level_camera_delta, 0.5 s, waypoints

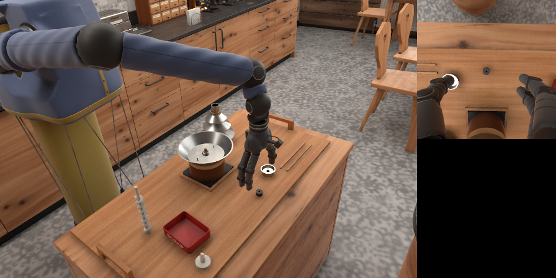R 119 732 881, 2 100 -1, -67 1 -74, 136, tips 0 -80 177, 15 78 179, -15 78 179. Base. Camera 863, -4 55 83, 100 8 0

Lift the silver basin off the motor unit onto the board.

R453435538501547501468t500514500i500479499m500478499 B500500500
